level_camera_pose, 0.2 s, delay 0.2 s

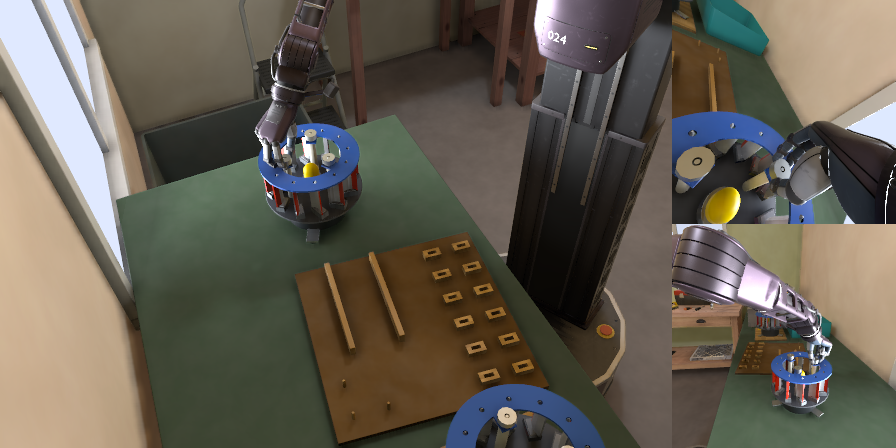R -172 826 949, 0 100 0, -58 0 -81, 14, tips 10 24 104, 22 51 105, 4 52 106, -8 35 48, -18 35 43. Base. Camera 1853, -6 73 68, 100 9 0
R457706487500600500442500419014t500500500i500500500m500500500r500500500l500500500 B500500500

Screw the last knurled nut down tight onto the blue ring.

R457706487500600500412500453000t506522492i496487495m501487494r500501499l501499501
